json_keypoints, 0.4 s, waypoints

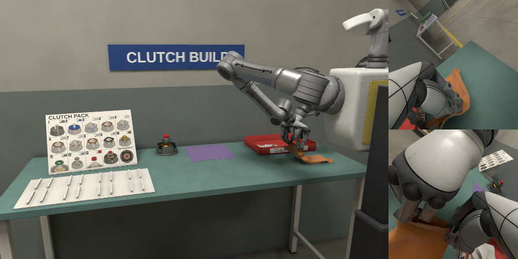R 534 23 100, 0 0 -100, 0 100 0, 0, tips 17 42 133, 25 59 135, 7 58 134, -11 46 61. L 441 17 102, 4 -2 -100, 0 100 -2, 0, tips 17 -42 136, 26 -50 134, 7 -51 135, -11 -46 60. Base. Camera -843 885 564, 94 -23 -25, -24 -97 0
{"right": {"points": [534.1, 23.1, 220.3, 534.2, 12.6, 100.3, 534.2, 32.7, 100.3], "thumb": [17.3, 42.3, 132.8], "index": [24.7, 58.9, 134.6], "middle": [6.9, 58.2, 133.9], "ring": [-10.8, 46.2, 60.6]}, "left": {"points": [436.8, 19.2, 222.1, 441.1, 26.9, 102.0, 441.2, 6.9, 102.4], "thumb": [17.0, -42.2, 135.8], "index": [25.5, -49.7, 134.2], "middle": [6.9, -50.6, 135.3], "ring": [-10.7, -46.5, 60.4]}, "base": [0.0, 0.0, 0.000]}

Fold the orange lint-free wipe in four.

{"right": {"points": [542.0, 12.9, 260.3, 541.5, 0.6, 140.5, 541.6, 20.6, 140.1], "thumb": [17.3, 47.9, 131.7], "index": [24.2, 55.8, 133.8], "middle": [6.7, 55.5, 132.6], "ring": [-10.8, 46.3, 60.5]}, "left": {"points": [444.1, 12.9, 261.9, 448.5, 14.8, 141.5, 448.5, -5.2, 142.9], "thumb": [19.2, -58.5, 130.2], "index": [24.1, -46.3, 132.8], "middle": [6.1, -45.3, 132.5], "ring": [-10.6, -45.8, 60.8]}, "base": [0.1, -0.9, 0.000]}
